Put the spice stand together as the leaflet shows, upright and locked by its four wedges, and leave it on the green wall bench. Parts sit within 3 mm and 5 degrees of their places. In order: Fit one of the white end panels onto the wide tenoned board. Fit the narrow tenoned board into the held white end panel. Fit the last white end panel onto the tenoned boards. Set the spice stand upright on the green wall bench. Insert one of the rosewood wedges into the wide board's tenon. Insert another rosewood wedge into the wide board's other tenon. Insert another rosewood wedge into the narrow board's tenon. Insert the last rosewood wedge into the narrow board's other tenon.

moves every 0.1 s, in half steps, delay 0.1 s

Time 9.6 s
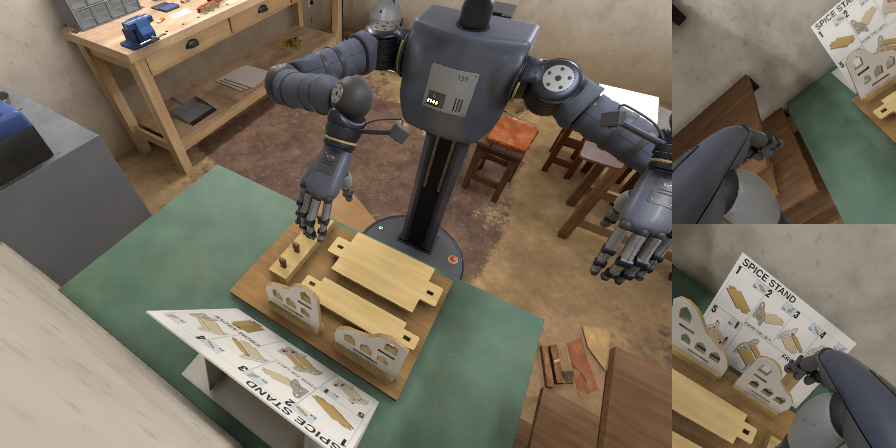C551 R500630359506600499446502416096t515488623i521606624m504606625r487607622l472604602e467609445 L614620331500600500552500585096t515512623i521394624m504394625r487393622l472396602e680623376

R526514500496508472500e504490495
R534512501498510469500e500492500
R544512503498514464500e499488502
R554510505499518461500e495492507
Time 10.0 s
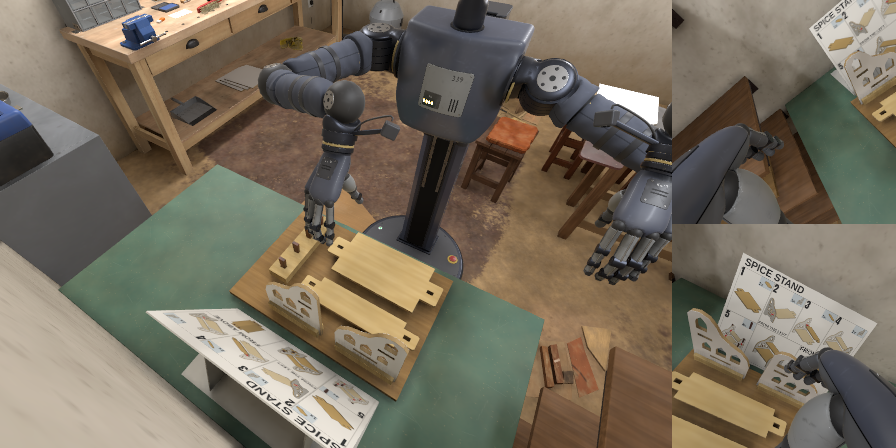C551 R505632359527596495441512420096t515488623i521606624m504606625r487607622l472604602e465608446 L611619331500600500552500585096t515512623i521394624m504394625r487393622l472396602e681623376

R556508506501522455500e495492507 Le502496501
R553508507506524450500e494492508
R547508511508528445500e489494515
R544506514512532440500e489492515 Le497502497
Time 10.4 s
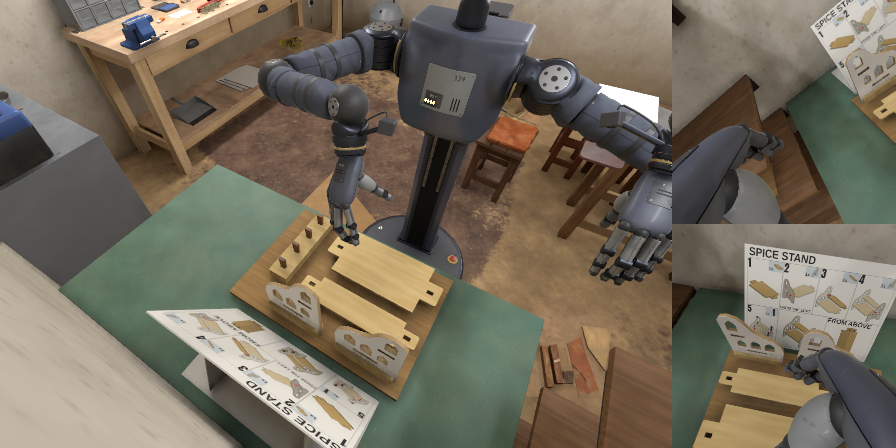C551 R520633360557582490437535431096t515488623i521606624m504606625r487607622l472604602e464607448 L614620331500600500552500585096t515512623i521394624m504394625r487393622l472396602e682622378

R541502515518536436500e489494517
R542498513522540431500e492492514 Le500502500
R542494513527544429500e492486514
R542490513535548428500e492490514
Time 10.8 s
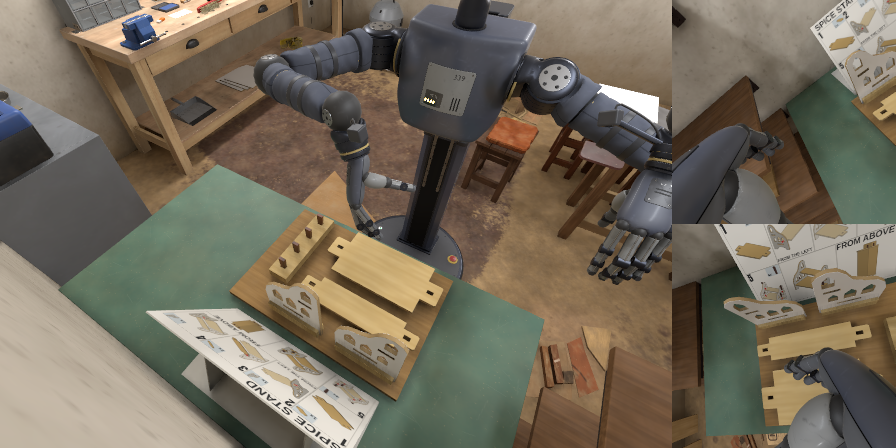C551 R531631363585548478447573456096t515488623i521606624m504606625r487607622l472604602e462606452 L612619331500600500552500585096t515512623i521394624m504394625r487393622l472396602e681622377

R542482513540550426500e491490516
R538478512545552423500e491492516 L506502500
R528476510553554420500e490494518
R519474506559554416500e490492520
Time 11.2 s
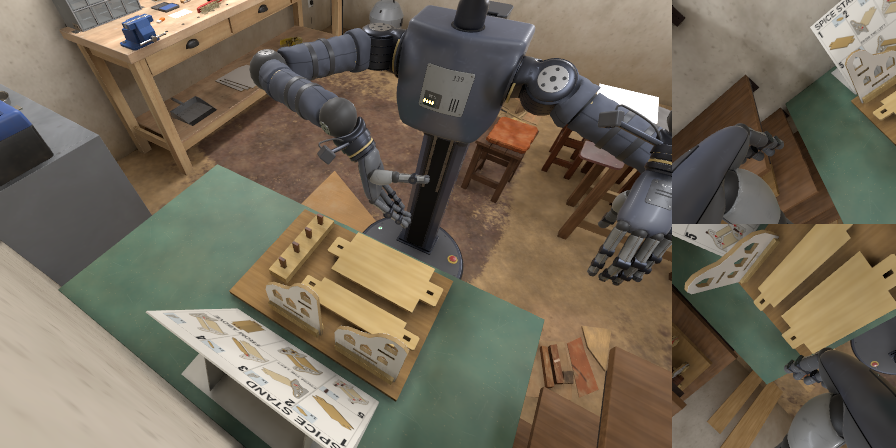C551 R540625364587509452489599498096t515488623i521606624m504606625r487607622l472604602e459605456 L613619331500600500552500585096t515512623i521394624m504394625r487393622l472396602e682623377

R513472501562556413500e490492520
R506470492566558409500e493488517
R501468487569558401500e494490515
R493468480573560398500e495492513
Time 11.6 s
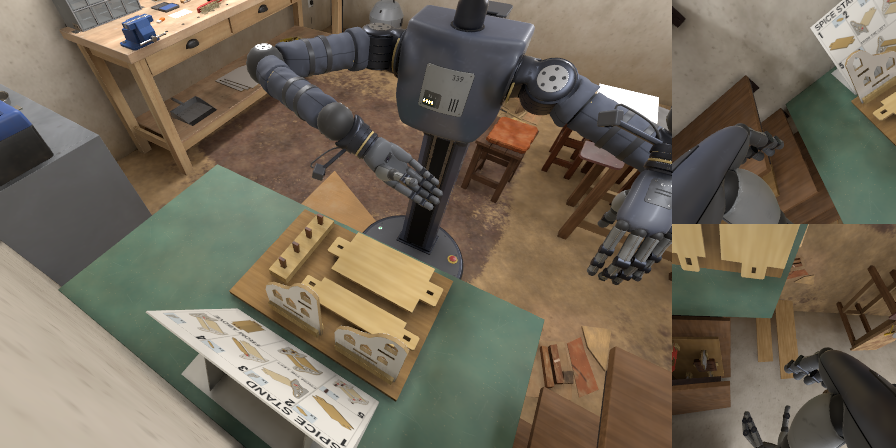C551 R541618362557490418559574532096t515488623i521606624m504606625r487607622l472604602e458603459 L613620331500600500552500585096t515512623i521394624m504394625r487393622l472396602e682623378

R487474475570560399500e496492509
R478484476566558404500
R467496475564556410500
R459512479560556414500
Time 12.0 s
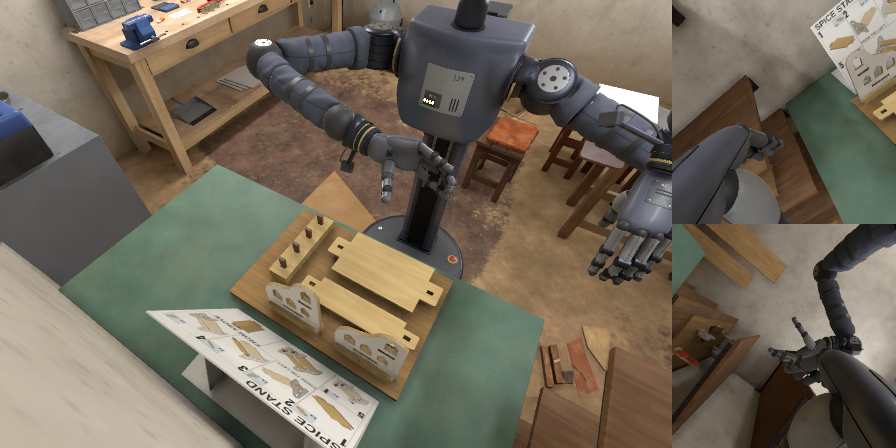C551 R536613356514513402599498514096t515488623i521606624m504606625r487607622l472604602e457601462 L613619331500600500552500585096t515512623i521394624m504394625r487393622l472396602e682623378

R455528483557558420500
R454540491557558426500
R454550502555558432500
R454560511552558437500e502486501
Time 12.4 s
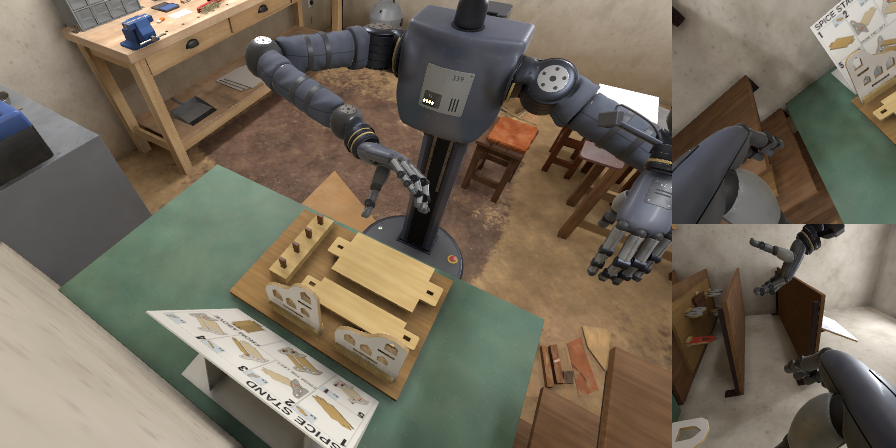C551 R526621354493553416576448461096t515488623i521606624m504606625r487607622l472604602e457600462 L613619331500600500552500585096t515512623i521394624m504394625r487393622l472396602e682623378

R454566522549558445500e502484501
R455568529547558450500e502482501
R458568539545556456500e502488501
R464566546541554463500e503490499
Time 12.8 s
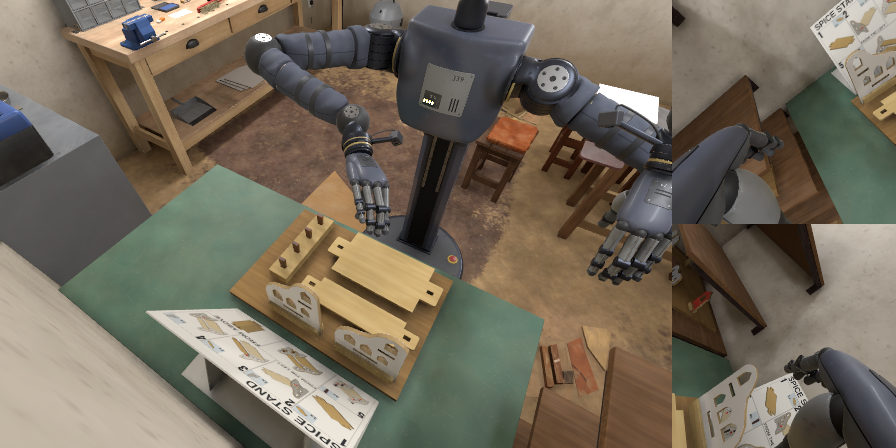C551 R516637360491583445526449418096t515488623i521606624m504606625r487607622l472604602e457598462 L613619331500600500552500585096t515512623i521394624m504394625r487393622l472396602e682623377

R466562551538552470500e503486499
R471556555536550476500e503484499
R472550556532546481500e503488499
R476544553530540484500e503492499
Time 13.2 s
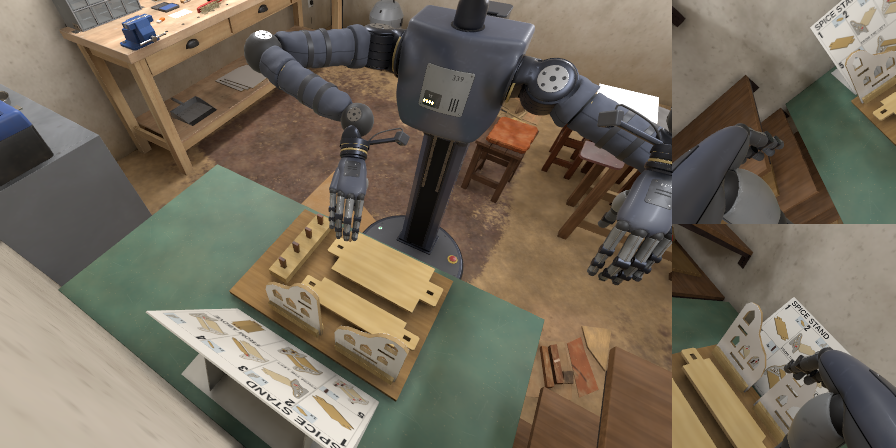C551 R510650372495596474482473405096t515488623i521606624m504606625r487607622l472604602e457597463 L613619331500600500552500585096t515512623i521394624m504394625r487393622l472396602e682623378

R479538550526536489500e503492497
R483532547523532492500e503492497
R485524541518526494500e502492501
R488518534514520497500
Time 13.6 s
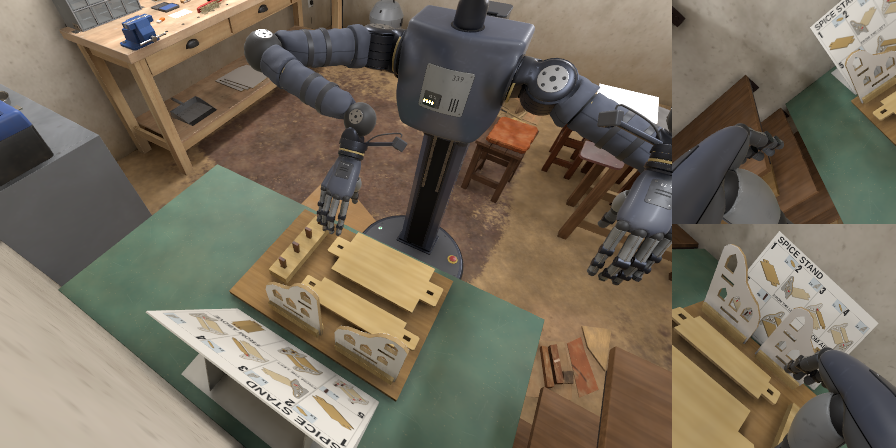C551 R506657384499600492456493410096t515488623i521606624m504606625r487607622l472604602e457596463 L613619331500600500552500585096t515512623i521394624m504394625r487393622l472396602e682623377

R491514527512516498500
R495510517509510499500
R496508509504504500500
hold
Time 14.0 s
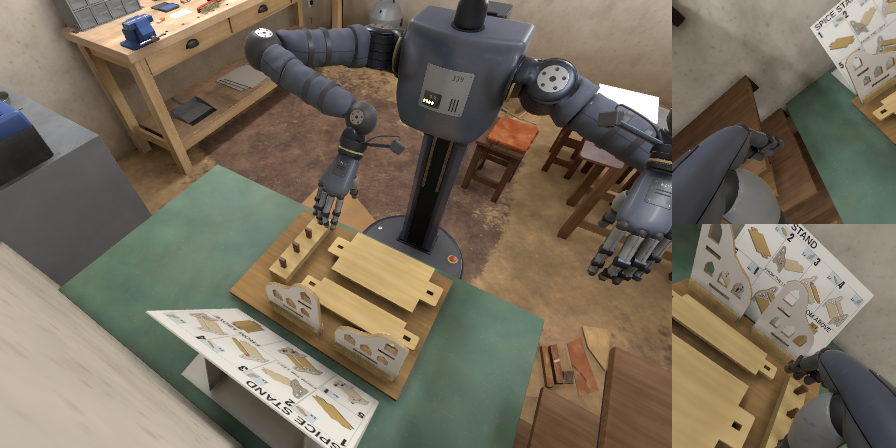C551 R504659389500600500447500415096t515488623i521606624m504606625r487607622l472604602e457595463 L613619331500600500552500585096t515512623i521394624m504394625r487393622l472396602e682623377

hold
hold
hold
hold
R498504499
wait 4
Li501500500r500513502l500503502
Li502500500m501500500r501546492l502524507
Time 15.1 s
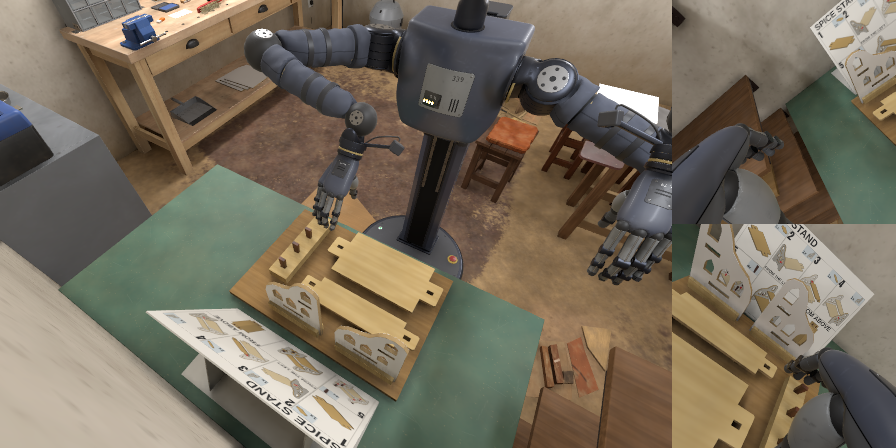C551 R504660389500600500447500415096t515488623i521606624m504606625r487607622l472604602e457596463 L613619331500600500552500585096t515512623i521394624m504394625r487393622l472396602e682623377

Li502500500m502500500r502561468l506556494
Lr502548450l507560465
Lr502520459l504536454
Ll501507468
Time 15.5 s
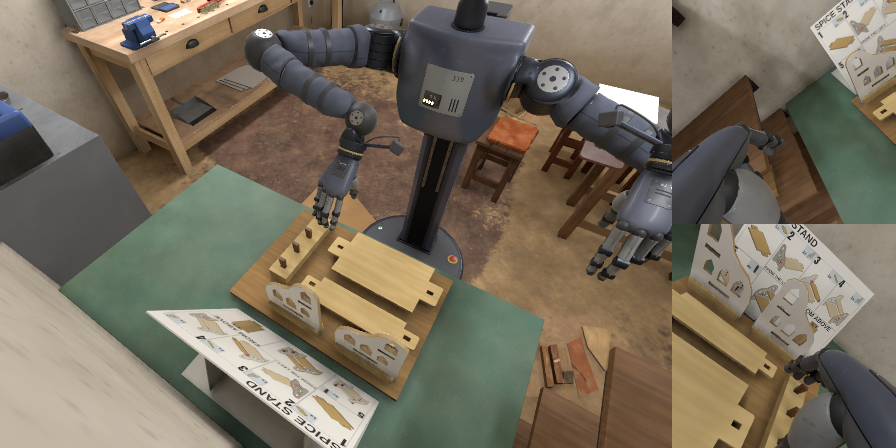C551 R504660389500600500447500415096t515488623i521606624m504606625r487607622l472604602e457596463 L613619331500600500552500585096t515512623i523394624m506394625r489457591l478453595e682623377

Ll500499486
Lr500500495
Lr500499495
Ri501500500r500487501l500497502
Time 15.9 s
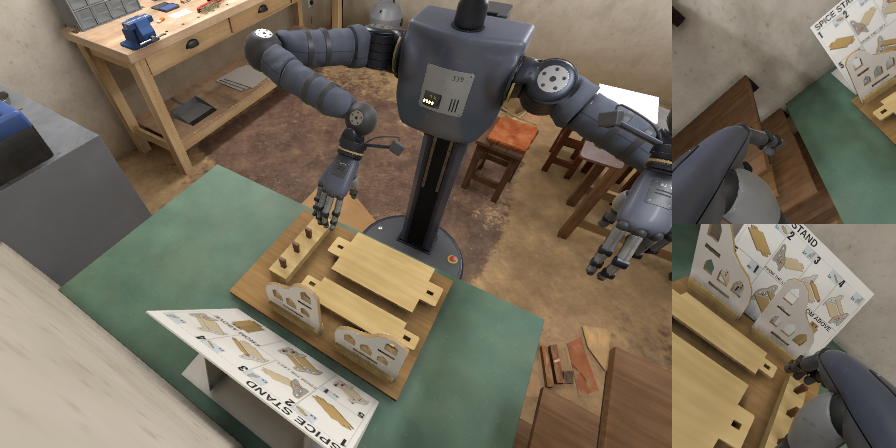C551 R504660389500600500447500415096t515488623i521606624m504606625r487607622l472604602e457596463 L613619331500600500552500585096t515512623i523394624m506394625r490461570l478461561e682623377

Ri502500500m501500500r500460494l502476507
Ri502500500m502500500r502440468l506444494
Rm502500500r503451451l507440465
Rr503477455l504464454
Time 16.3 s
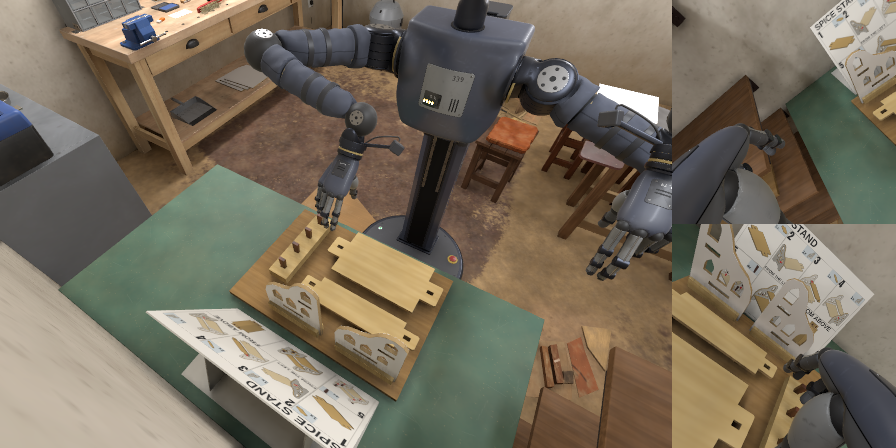C551 R504660389500600500447500415096t515488623i523605624m505606625r487563612l474574609e457596463 L613619331500600500552500585096t515512623i523394624m506394625r490460566l479461560e682623377

Rl501493468
Rr500500492l500501486
Rt500501501i500497501m500498500r500500497 Lt500498501i500503501m500502500
R497512501t500510501i500492501m500490500l501500497 L487506501498500499500t500490501i500513501m500510500
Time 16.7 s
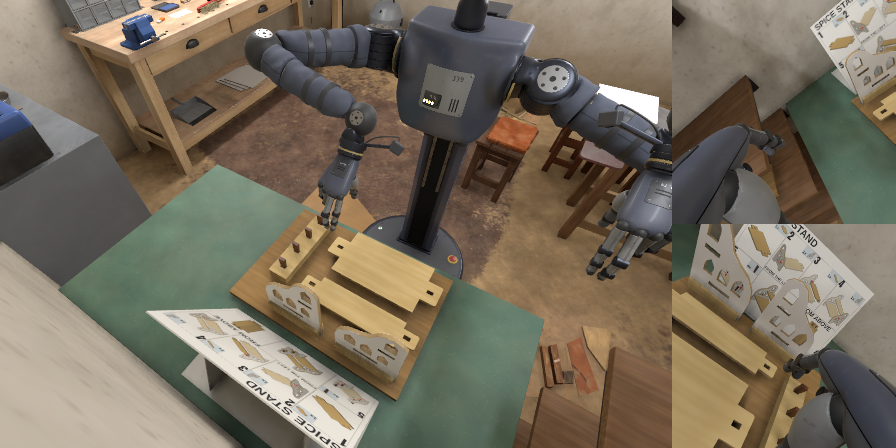C551 R504660389500600500447500415096t515488623i523606624m506606625r490540568l478539563e457596463 L613619331500600500552500585096t515512623i523394624m506394625r490460566l479461560e682623377

R496528500500502500500t500509501m500488500 L468512500497500497500t500489501i500514501m500512500
R493552501t500508501i501495500m500495500 L441520497497500492500t500487501i501511500m500512500
R490574502501502498500t500505500i501496500m500496500e498530495 L415526497494500489500t500488500i501510500m500512500e433508453
R487584501501502498500t500506501i500498501e499536493 L398530496492502488500t500488500i500511500m500512500e423502451
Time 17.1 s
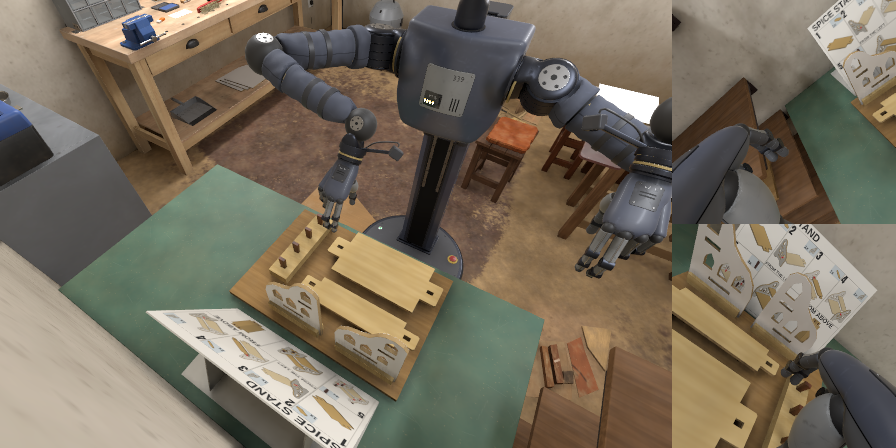C551 R504665390499600500446500416084t515497624i523597625m506596625r490540566l479539560e457599462 L607621331502600498552500585078t515500624i523409626m506406625r490460566l479461560e676625373

R487584501t500501500i500499500m500499500e500540494 L390532498490502487500t500489500i500511500m500512500e418496453
R490568502500502500500t500505500i500498500m500498500e500536496 L390534498491500485500t500489500i500511500m500512500e406498454
R495546502t500499500i500502500m500499500e501524498 L393534497491500485500t500490500i500505500m501507500e400502460
R497526501i500499500e500510500 L393536497490502487500t500497500i500505500m501505500e398502468
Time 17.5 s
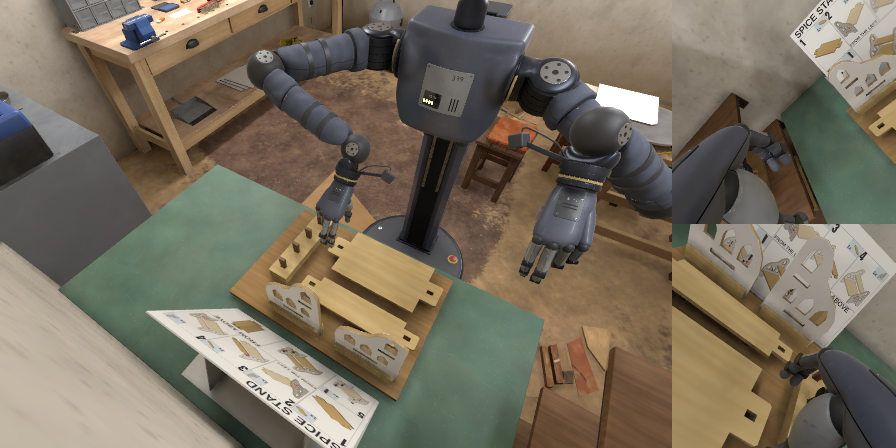C551 R502682390500600501445501416077t515502625i524594626m506594625r490540566l479539560e457608461 L584628330513599492553500585049t515486625i524423626m506422625r490460566l479461560e658625363

L393536497490502487500t500497500m500503500e397504477
L392534498490502487500t500499500m500501500l500499499
L390536498490502487500t500490498i499505499m500505499r500500498l500499498
L390534498490500487500t500498500i500500499m500501500r500501500l501500500
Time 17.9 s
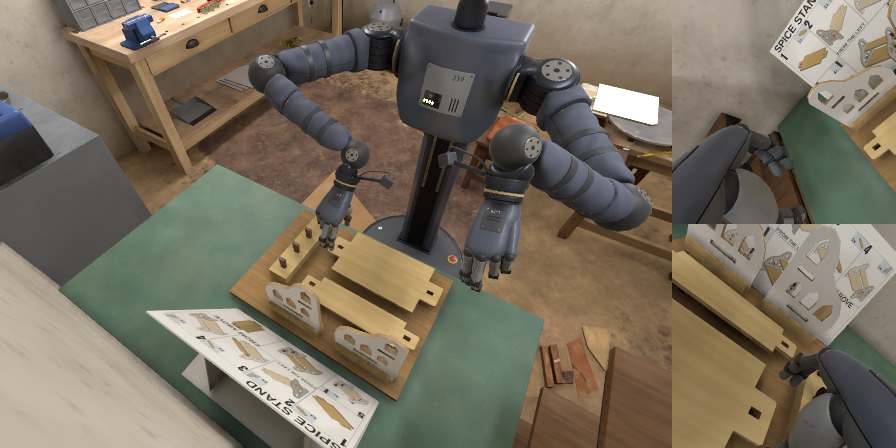C551 R501685390500600501445500416078t515501625i524593626m506593625r490540566l479539560e457609460 L562635329523596485554500584038t515481625i524428626m506427625r490460566l478461560e635626357

L392536498492500488500i500499500r500500501
L393536497490502487500r500500501l500500501
L393536497490502487500
L395536493492502488500
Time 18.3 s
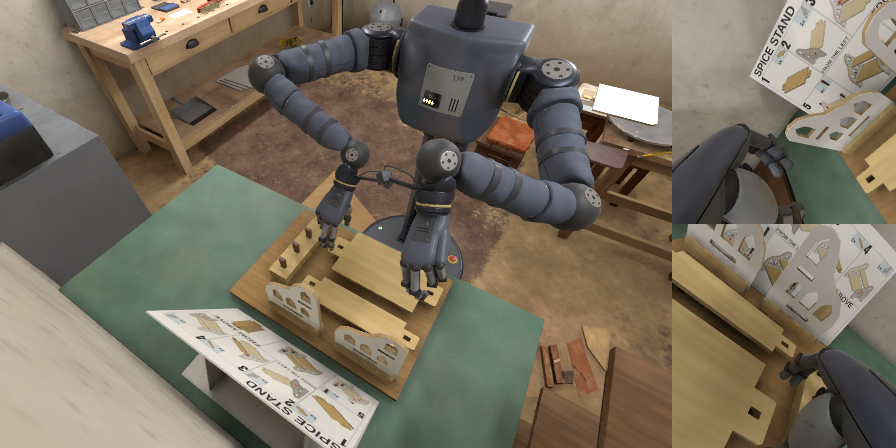C551 R501685390500600500445500416078t515500625i524593626m506593625r490540566l479539560e457609460 L539642328533592479554500584035t515478625i524428625m506428625r490460566l479461560e612626359

L400540486492502488500
L417544470493500491500
L440546451495500496500
L466542447
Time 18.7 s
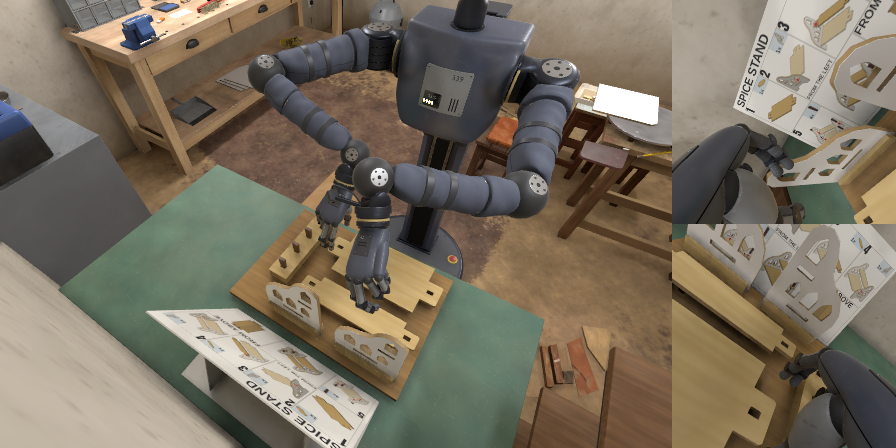C551 R501685390500600500445500416078t515500625i524593626m506593625r490540566l479539560e457609460 L518650324541587474554500584036t515478625i524428625m506428625r490460566l478461560e590624366

L486532455
L496520472499502502500
hold
hold
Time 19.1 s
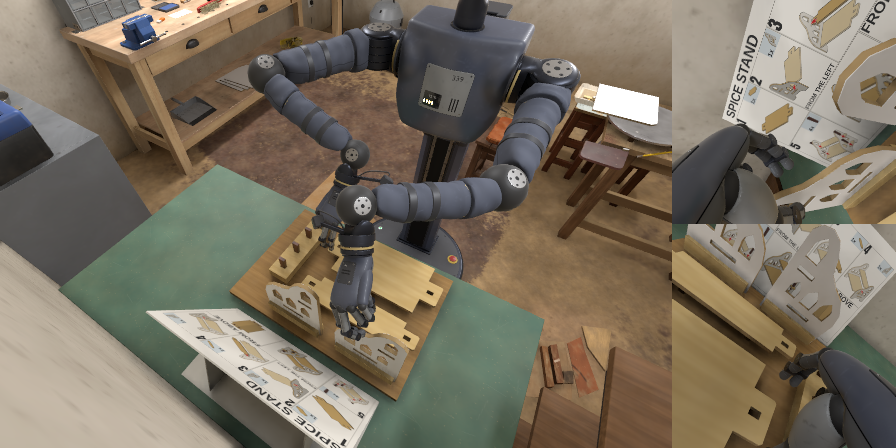C551 R501685390500600500445500416078t515500625i524593626m506593625r490540566l479539560e457609460 L513656315542587473555500584036t515478625i524428625m506428625r490460566l478461560e584623369

hold
R500504500 L501502498
R500508500 L502506496e502492496
R503524499 L504514495
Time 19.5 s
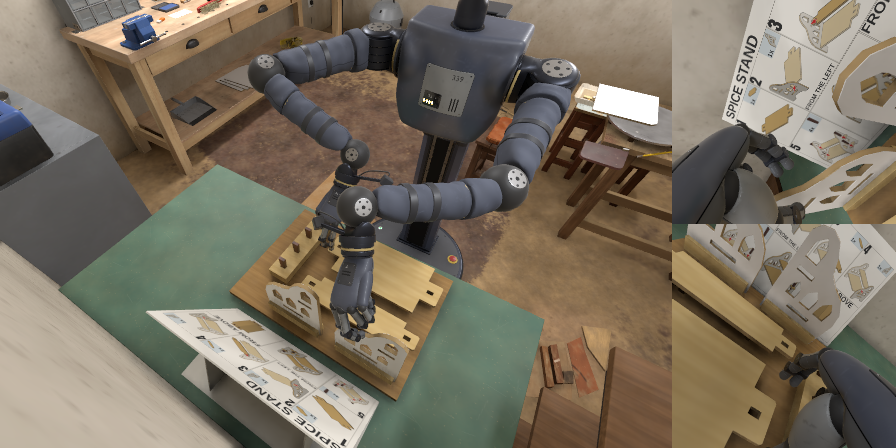C551 R501685390500600500445500416078t515500625i524593626m506593625r490540566l479539560e457609460 L513656315541587472555500583036t515478625i524428625m506428625r490460566l478461560e584624369

R503540499498500499500 L508524492
R503548499 L512538488500498500500
R501548498 L514542486
R500540500e506512492 L513538490
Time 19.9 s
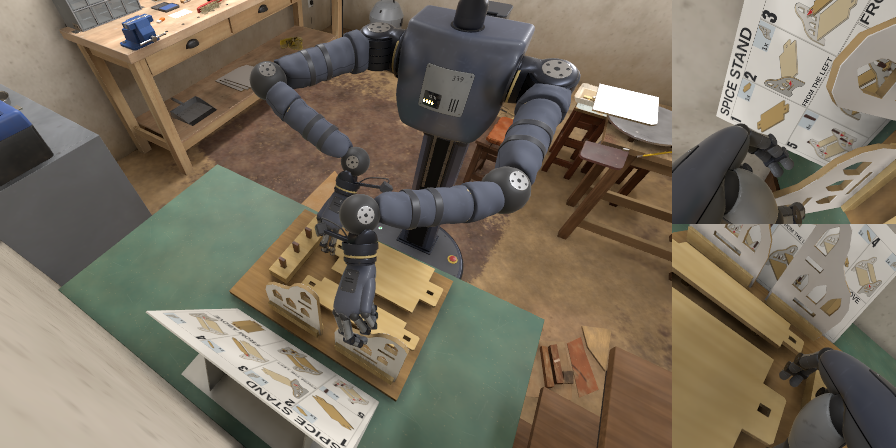C551 R502692390500600500445500416078t515500625i524593626m506593625r490540566l479539560e458614459 L514661313541587473554500584036t515478625i524428625m506428625r490460566l478461560e585625368

R500528500e505508493 L512528492
R500514500 L511522494
L509516495
hold
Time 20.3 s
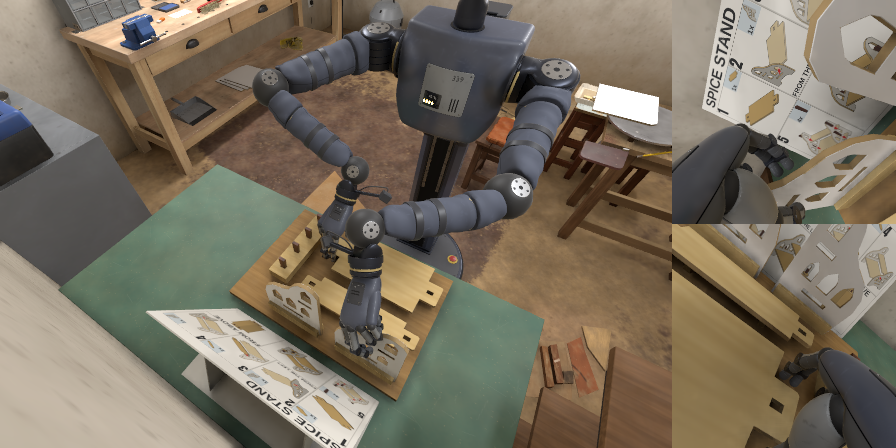C551 R502698390500600500445500416078t515500625i524593626m506593625r490540566l479539560e458617458 L517667311542587473554500584036t515478625i524428625m506428625r490460566l478461560e588629368

hold
L497504501
hold
Rt500503500i500497500m500495500 L500504500t500494500i500505500m500505500
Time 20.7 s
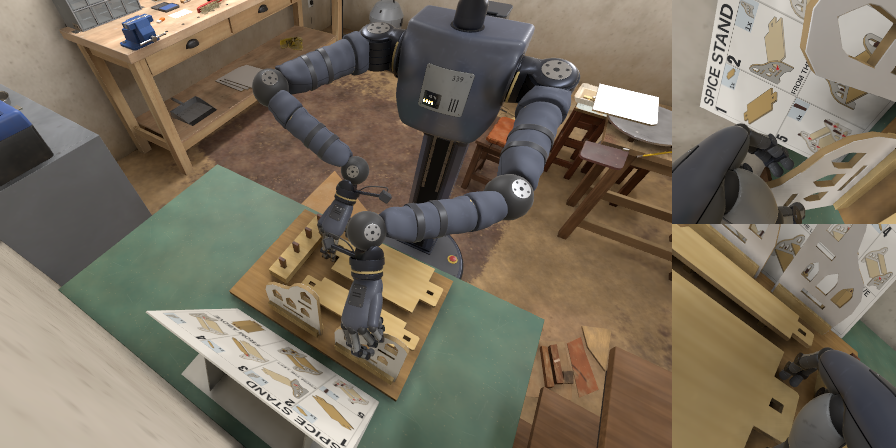C551 R502698390500600500445500416078t515500625i524593626m506593625r490540566l479539560e458617458 L518668311542587473554500584036t515478625i524428625m506428625r490460566l478461560e588629368

hold
Rt500503500i500497500m500495500 Lt500494500i500505500m500505500
Rt500503500i500497500m500495500 L500502500t500495500i500505500m500505500
Rt500503500i500497500m500495500 Lt500495500i500505500m500505500
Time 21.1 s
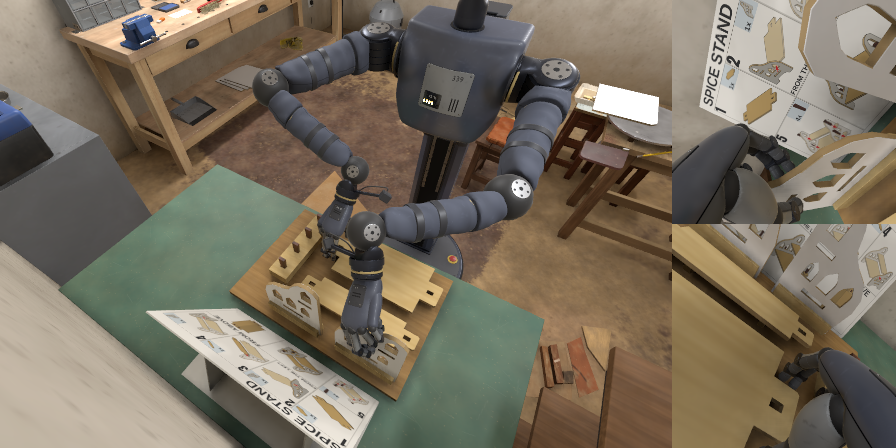C551 R502698390500600500445500416071t515503625i524590626m506588625r490540566l479539560e458617458 L517668311542587473554500584025t515473625i524433625m506433625r490460566l478461560e588629368

Rt500503500i500497500m500495500 Lt500495500i500506500m500505500
Rt500503500i500496500m500495500 Lt500495500i500506500m500505500
Rt500503500m500495500 Lt500495500i500506500m500505500
Rt500503500i500496500m500495500 Lt500495500i500506500m500505500
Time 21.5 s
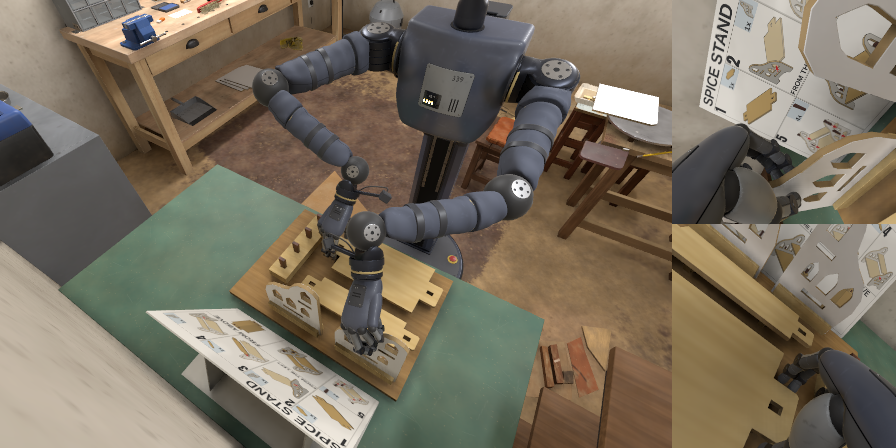C551 R502698390500600500445500416063t515507625i524586626m506583625r490540566l479539560e458617458 L518668311542587473554500584012t515467625i524439626m506439625r490460566l478461560e588629368

Rt500503500i500496500m500498500 Lt500495500i500506500m500505500
Rt500499500i500496500m501500500 Lt500499500i500501500m500506500
Ri500496500 Lt501488495i499506497m500505497r500500499l501500499
Ri500495500 Lt503472487i497513494m499511493r500500497l501500497
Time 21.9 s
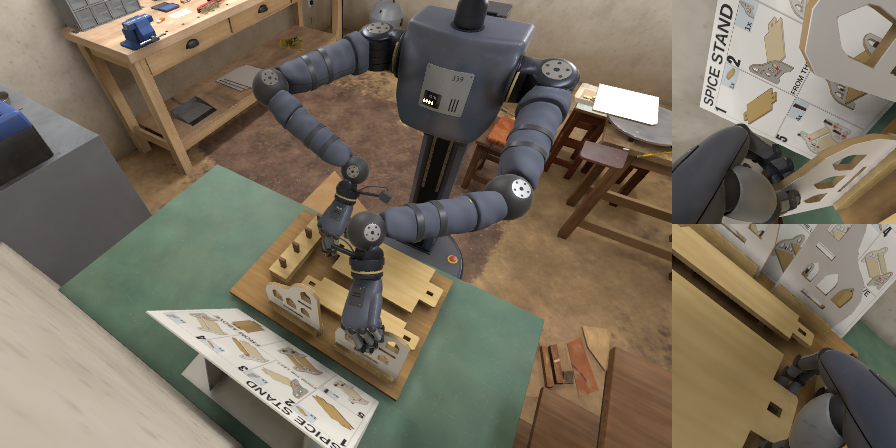C551 R502698390500600500445500416059t515508625i524581626m506581626r490540566l479539560e458617458 L518668311542587473554500584006t515465626i524444626m506444626r490460566l478461560e588629368

Ri500499500 Lt505459477i495520490m498516489
Rt500512499i500496499m499494498r500501499l500500499 Lt505460477i495521490m498518489r500500497l501500497
Rt501530496i499488498m499486496r500500497l500500497 Lt505461478r500500497l501500497
Rt503543490i498480496m499480494
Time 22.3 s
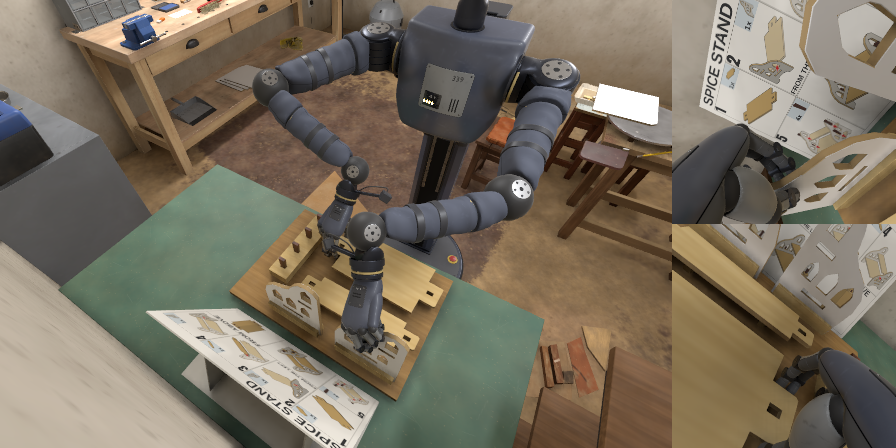C551 R502698390500600500445500416057t515507625i524579626m507579625r490540566l479539559e458617458 L518668311542587473554500584002t516462624i526445625m508445625r490460563l479461557e588629368

Rt503542490i498479496m499480494r500500497l501500497 Lr500500497l500500498
Rt504544488i498476495m499477493r500500497 Ll500500498
Rr500500497l501501498 Lr500499497l500500498
Rr500500497l500500498
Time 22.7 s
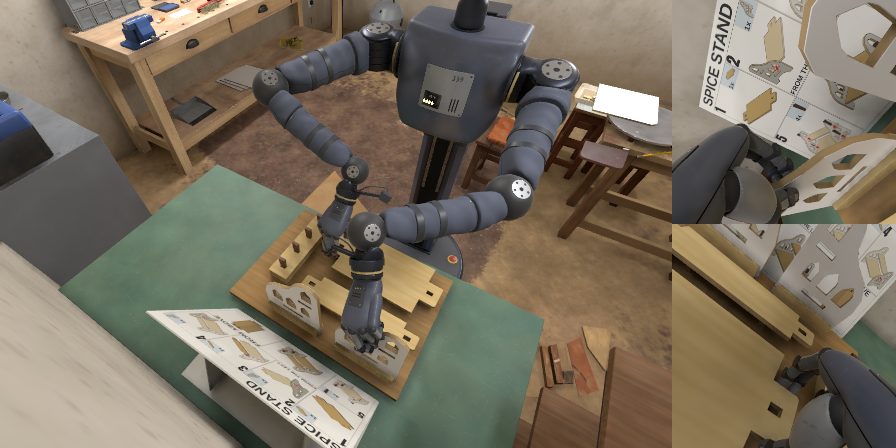C551 R502698390500600500445500416054t515510625i523579625m506578625r491540562l479539556e458617458 L518668311541587473554500584003t515462624i524444625m507444625r490460559l479461553e588629368

Rr500500497l500500498 Ll500499498
hold
Rr499501498l500501498 Lr499499499l501502502
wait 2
Rt503544488r500501499l500501499 Ll501500501
